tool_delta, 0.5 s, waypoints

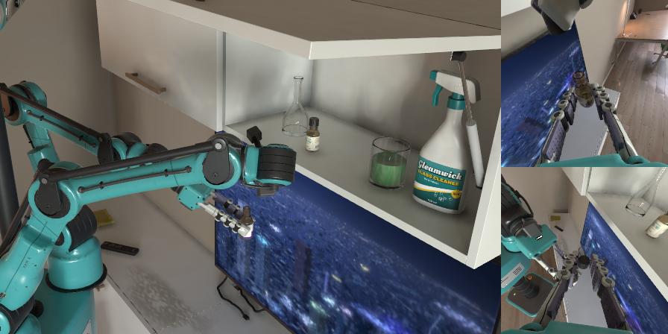R 23 560 1132, -14 52 84, 99 -1 17, 22. L 1 682 1142, 83 49 -26, -30 0 -95, 30. Camera 2141, 1 42 91, 100 -3 0

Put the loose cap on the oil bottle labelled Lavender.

R475485517510500495479 L500500500500500500470
